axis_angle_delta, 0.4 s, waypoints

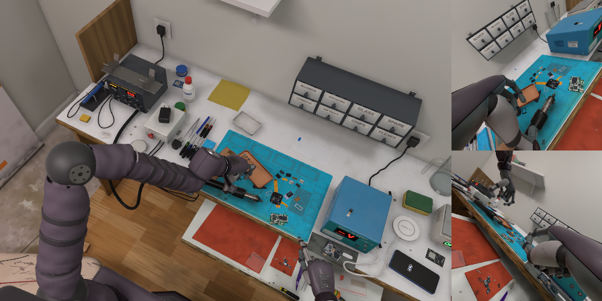R 492 -333 811, 50 30 -81, 70 41 58, 0, tips 35 89 106, 29 117 140, 6 32 67, -9 29 61, -21 30 56. L 607 -31 880, -2 -12 -99, -93 37 -2, 32, tips 15 -8 124, 15 -75 125, 6 -35 80, -9 -32 70, -22 -31 62. Camera 75 -186 1932, 51 21 -84, 46 -89 6

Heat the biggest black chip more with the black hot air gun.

right position: 0.0 0.0 0.0; thumb: 0.0 0.0 0.0; middle: 0.0 0.0 0.0; ring: 0.0 0.0 0.0; little: 0.0 0.0 0.1
left position: -0.1 8.8 0.8; rotation: -0.10 0.06 0.99 28.1; gripper: 3.1; thumb: 0.0 0.0 0.1; middle: 0.0 0.0 0.0; ring: 0.0 0.0 0.0; little: 0.0 -0.1 0.0
